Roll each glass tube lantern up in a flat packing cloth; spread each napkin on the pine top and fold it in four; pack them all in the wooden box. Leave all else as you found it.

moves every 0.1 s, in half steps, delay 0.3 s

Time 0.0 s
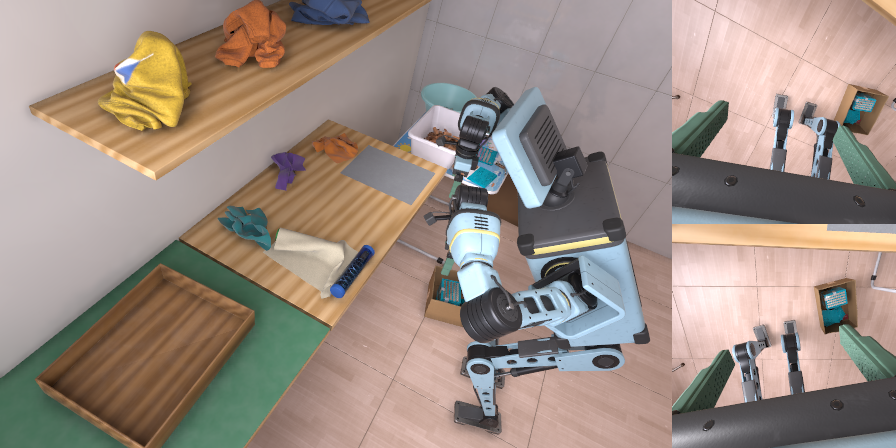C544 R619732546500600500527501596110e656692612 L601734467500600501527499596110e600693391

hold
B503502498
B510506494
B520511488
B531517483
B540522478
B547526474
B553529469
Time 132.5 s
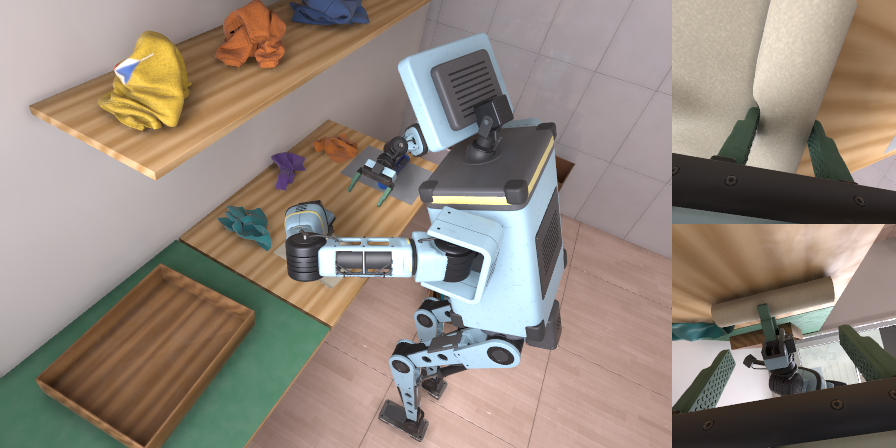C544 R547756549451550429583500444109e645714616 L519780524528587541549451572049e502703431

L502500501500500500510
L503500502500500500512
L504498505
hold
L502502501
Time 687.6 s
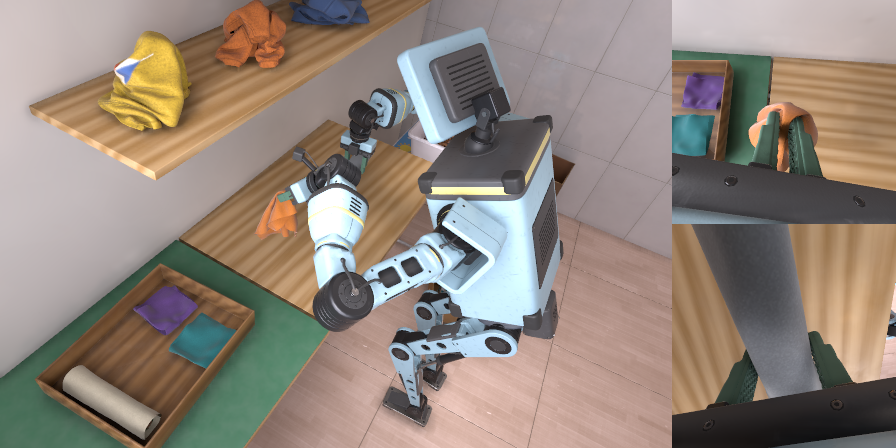C544 R539743572500600500590500456050e603693614 L485698479438569537561513579011e521680384

L500500500500502500500 B501506500
L500500500 B501507500
B501508500
B502509500
B502510500
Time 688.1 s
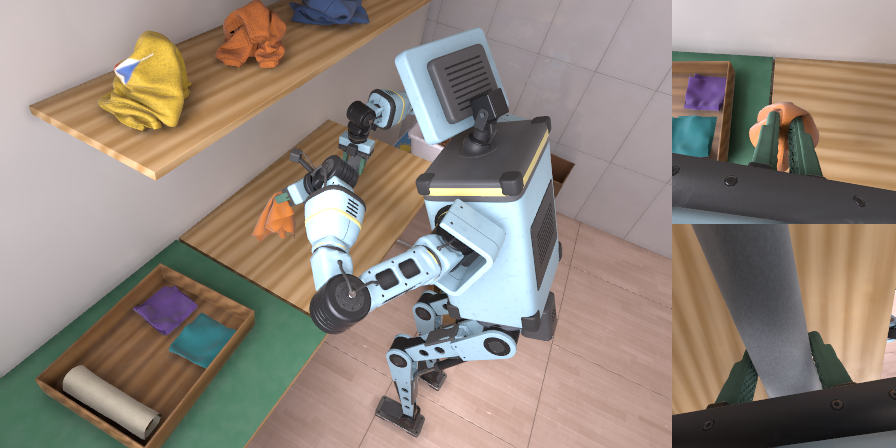C544 R537743570500600500590500456050e601693612 L483698477438569537561513578011e519680382

B502511500
B502510500
B502510500
B501510500
B501510500
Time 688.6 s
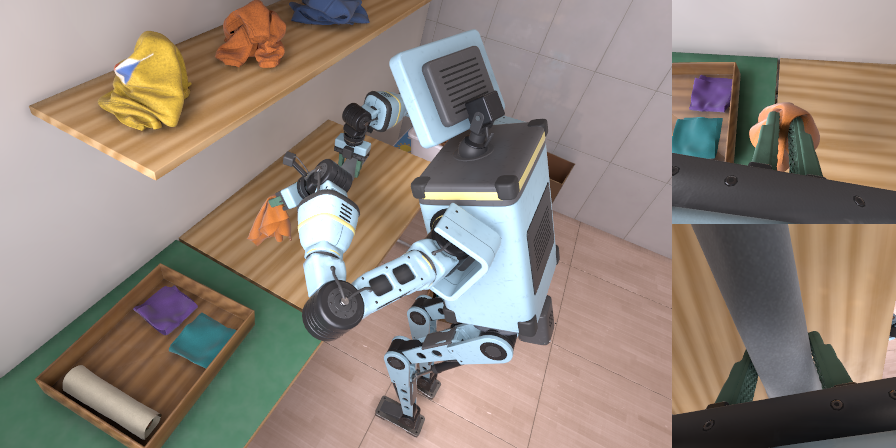C544 R533743566500600500590500456050e598693608 L479698473438569537561513578011e516680378

B502509500
B502508500
B501507500
B501506500
B501504500
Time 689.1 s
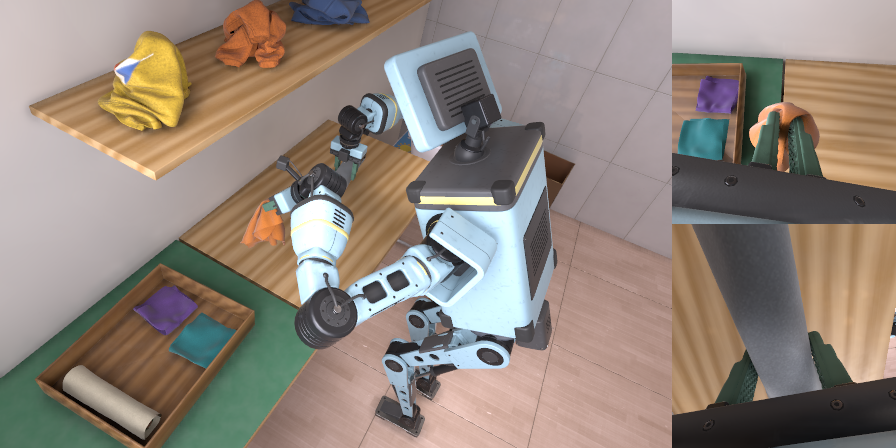C544 R530743562500600500590500456050e595693604 L476698469438569537561512578011e512680374

B500503500
hold
hold
B501501500
B501503500
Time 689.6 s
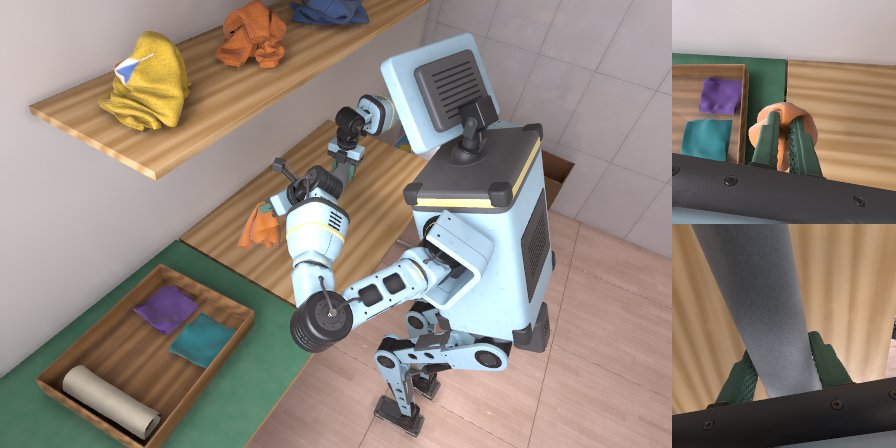C544 R528743560500600500590500456050e593693602 L474698467438569537561513578011e511680372

B501505500
B501506500
B501506500
B501507500
B501509500
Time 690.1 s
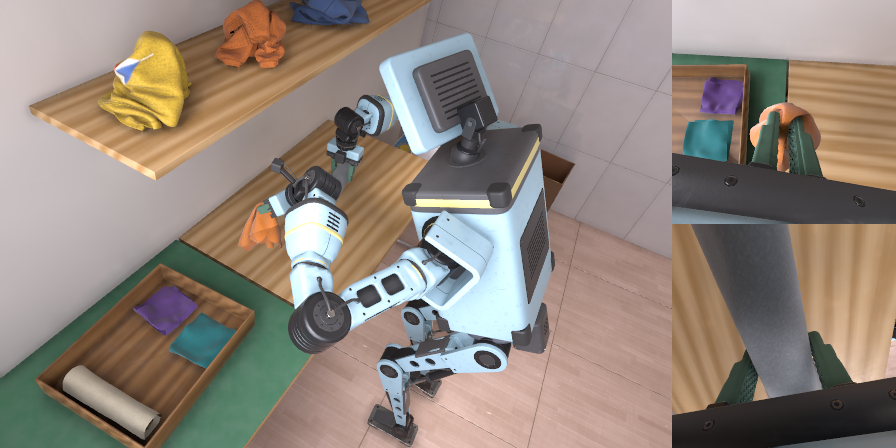C544 R527743559500600500590500456050e592693601 L473698466438569537561513578011e510680371

B502510500
B502510500
B502510500
B502510500
B502510500
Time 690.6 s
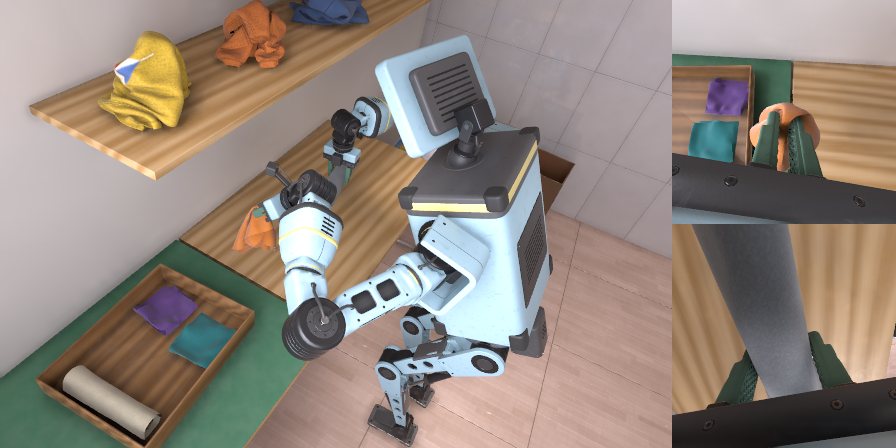C544 R524743555500600500590500456050e589693598 L470698462438569537561513578011e507680367

B501510500
B501509500
B501508500
B502507500
B502506500
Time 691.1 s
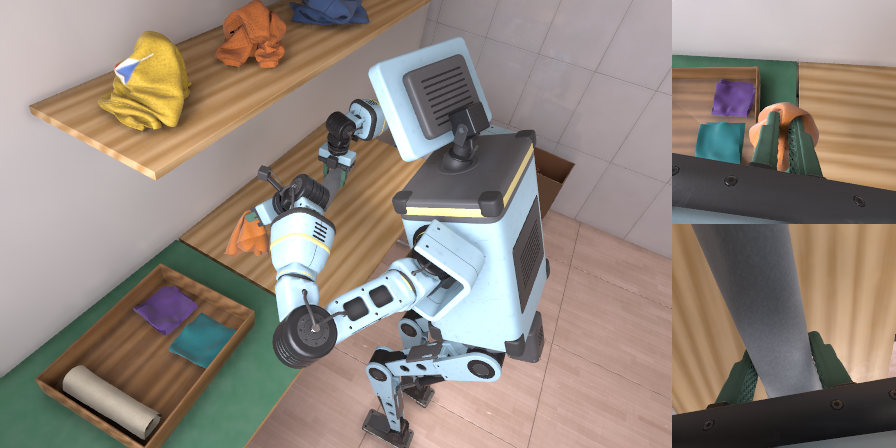C544 R521743551500600500590500456050e586693594 L466698458438569537561512578011e503680363

B501505500
B500504500
B500503500
hold
hold
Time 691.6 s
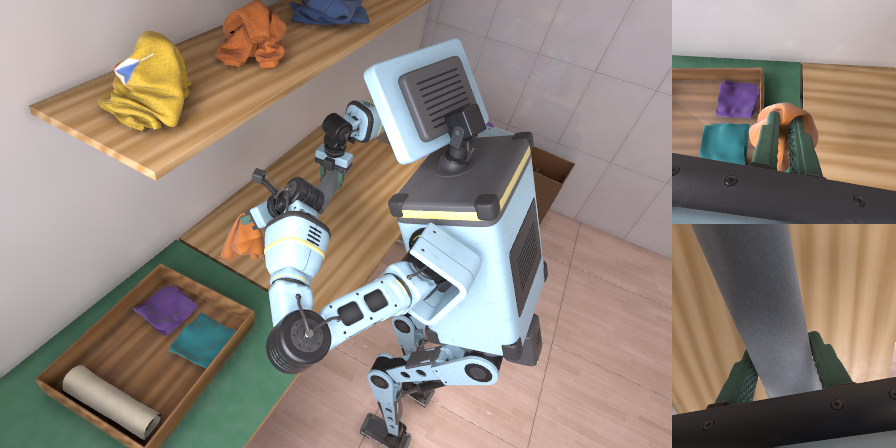C544 R518743548500600500590499456050e583693591 L464698455438569537561512578011e501680360

B501502500
B501504500
B501505500
B501506500
B501507500
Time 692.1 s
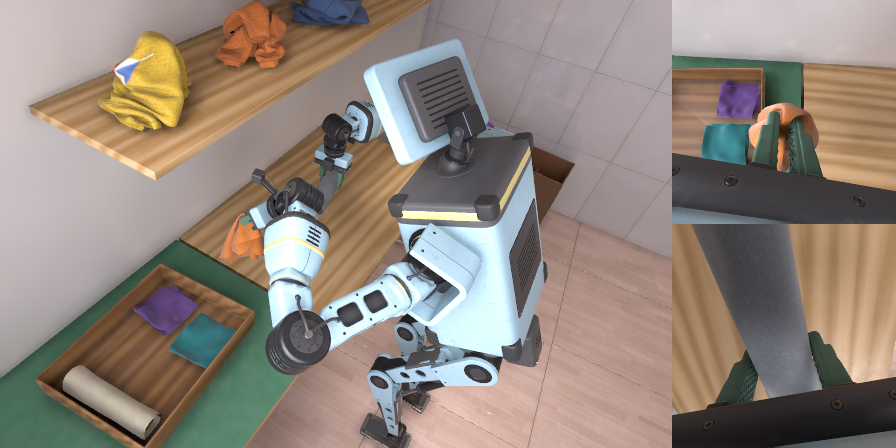C544 R518743548500600500590500456050e582693590 L464698455438569537561513578011e500680359

B501508500
B501509500
B502509500
B502510500
B502510500
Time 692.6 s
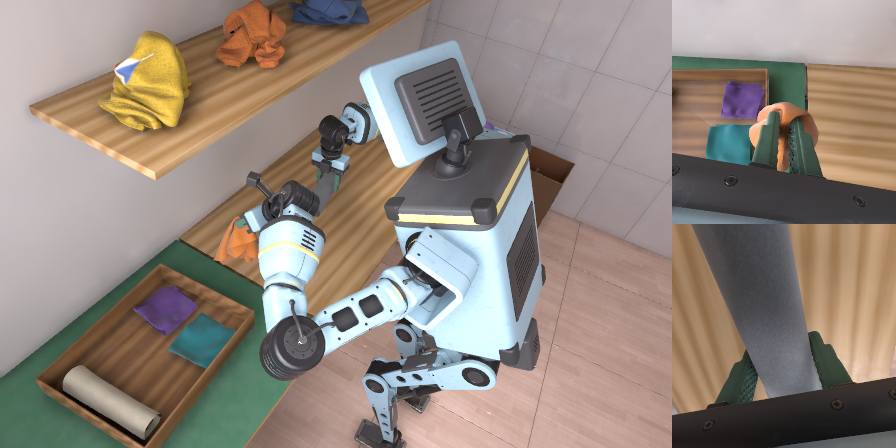C544 R516743545500600500590500456050e580693587 L461698452438569537561513578011e498680357

B502510500
B502510500
B501510500
B501510500
B502509500
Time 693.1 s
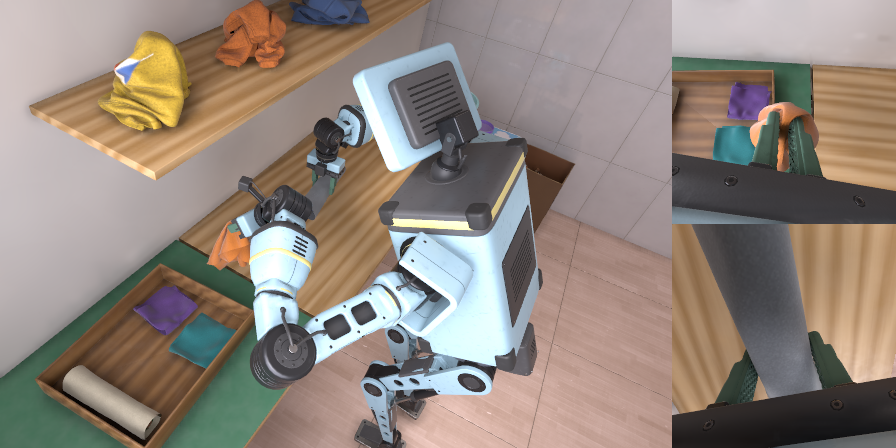C544 R512743541500600500590500456050e577693583 L458698448438569537561513578011e494680353

B502507500
B501506500
B501505500
B501505500
hold
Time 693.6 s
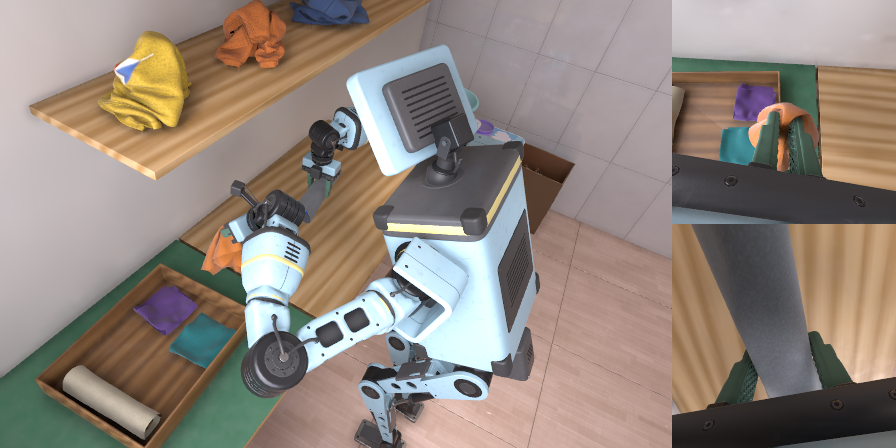C544 R509743537500600500590500456050e573693579 L454698444438569537561512578011e491680349

hold
B500501500
B500502500
B500503500
B501504500
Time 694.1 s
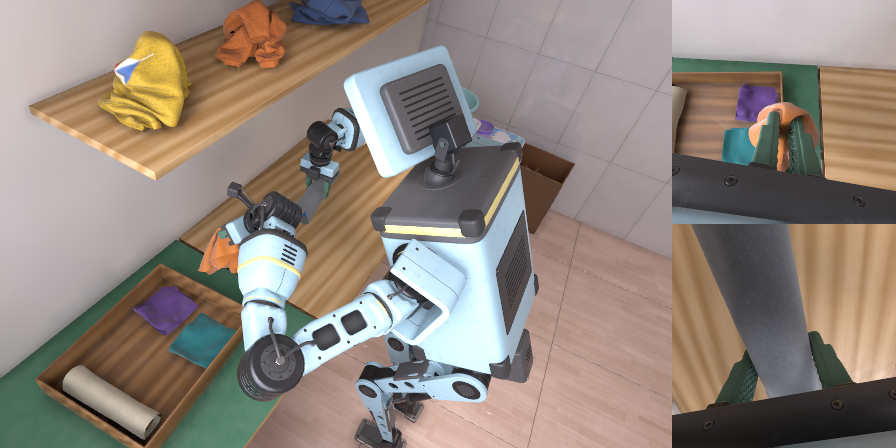C544 R508743536500600500590500456050e572693578 L453698443438569537561512578011e490680348

B501506500
B501507500
B501508500
B502509500
B502510500
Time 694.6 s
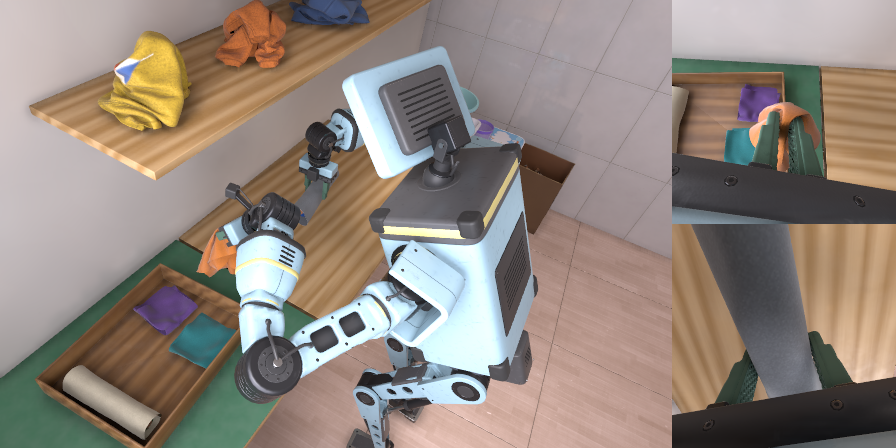C544 R506743534500600500590500456050e571693576 L452698441438569537561513578011e489680346

B502510500
B502510500
B502510500
B501510500
L500500500 B501509500
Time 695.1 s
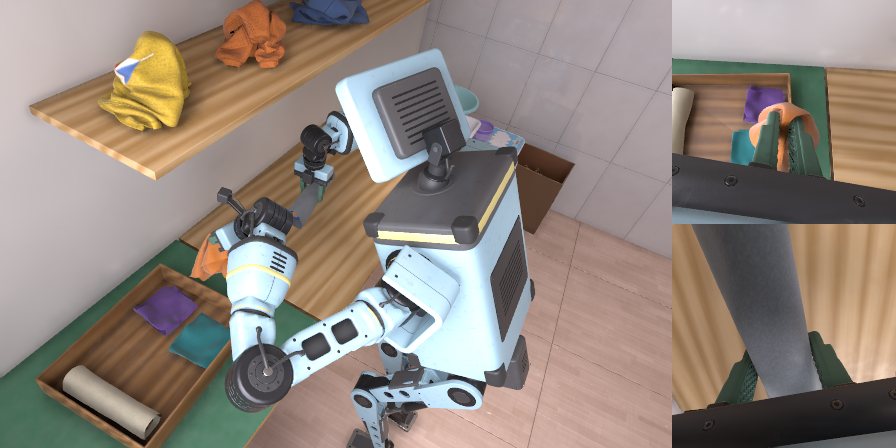C544 R503743530500600500590500456050e568693573 L449698437438569537561513578011e485680342

B502509500
B502508500
B501507500
B501506500
B501505500
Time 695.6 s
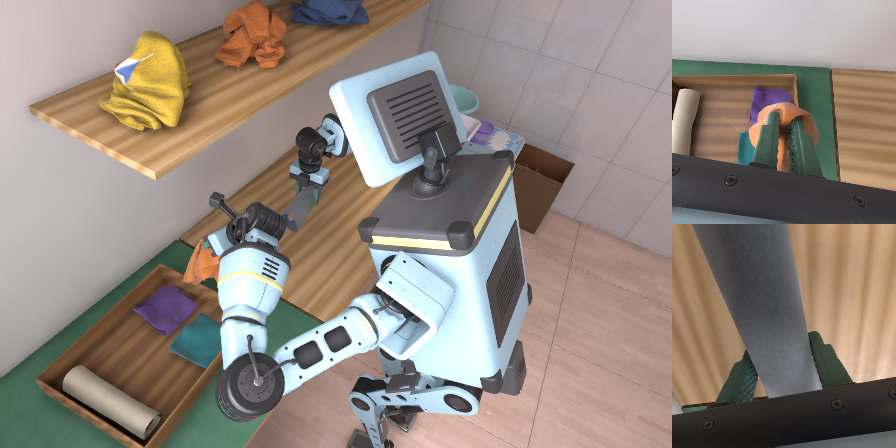C544 R500743526500600500590500456050e564693569 L445698433438569537561513578011e482680338

B501503500
B500502500
hold
B500501500
B501502500
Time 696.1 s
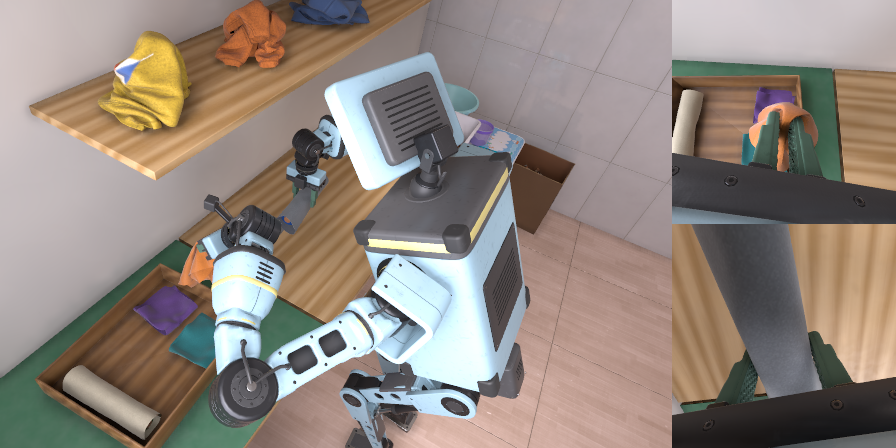C544 R498743524500600500590500456050e562693566 L443698431438569537561512578011e480680336

B501504500
B501506500
B501507500
B501507500
B501508500
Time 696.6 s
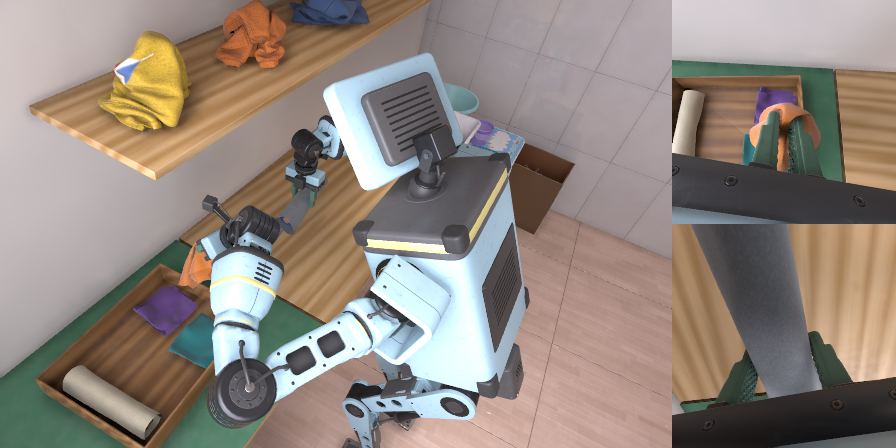C544 R497743523500600500590500456050e561693565 L442698430438569537561513578011e479680335

B502509500
B502510500
B502510500
B502510500
B502510500
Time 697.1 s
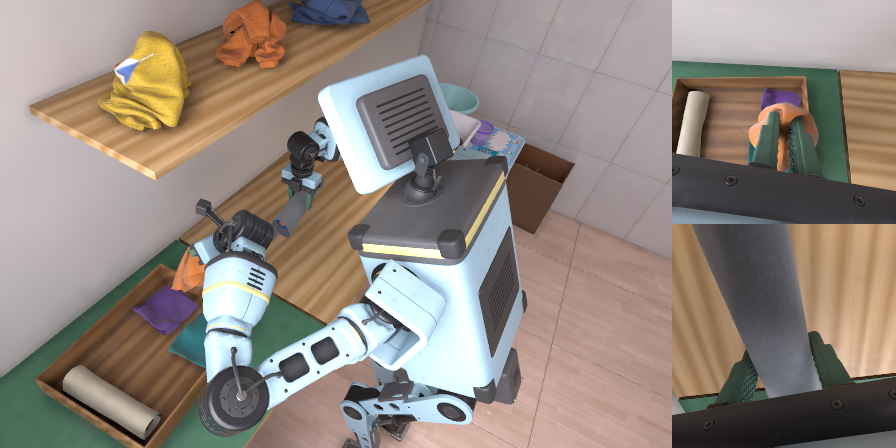C544 R494743520500600500590500456050e559693562 L440698427438569537561513578011e477680332

B501510500
B501510500
B501509500
B502508500
B502507500
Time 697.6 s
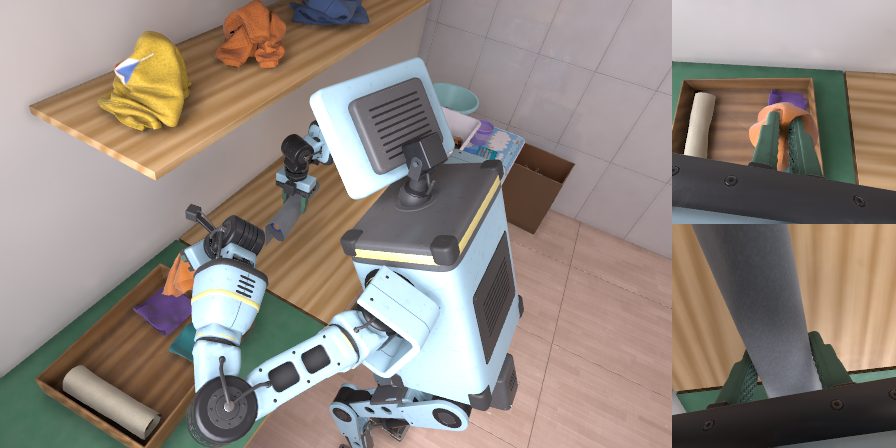C544 R490743515500600500590500456050e555693558 L436698422438569537561513578011e473680328

B501505500
B500504500
B500503500
hold
hold
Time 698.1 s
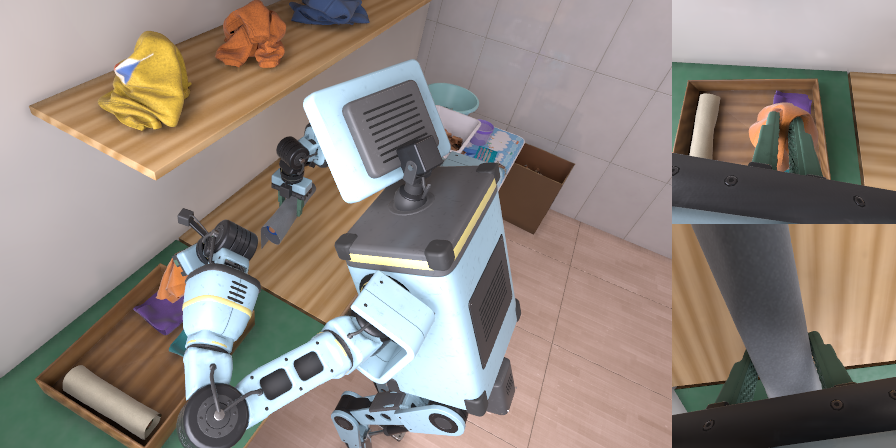C544 R488743512500600500590500456050e552693555 L433698419438569537561512578011e470680324

B501502500
B501503500
B501504500
B501506500
B501507500
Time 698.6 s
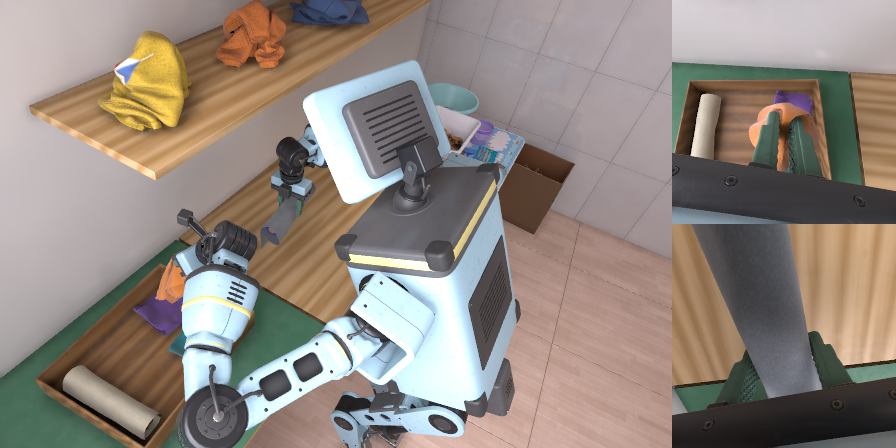C544 R487743512500600500590500456050e552693554 L433698419438569537561513578011e469680323

B501508500
B501509500
B502509500
B502510500
B502510500
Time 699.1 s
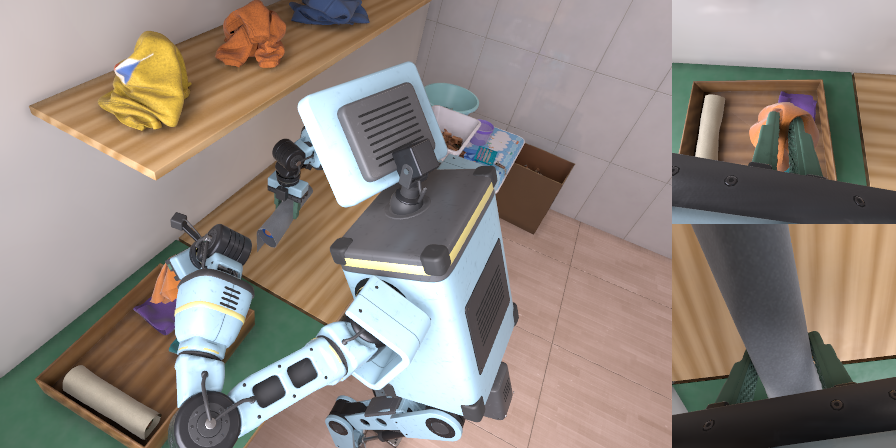C544 R485743509500600500590500456050e549693551 L430698416438569537561513578011e467680320

B502510500
B502510500
B501510500
B501509500
B501508500
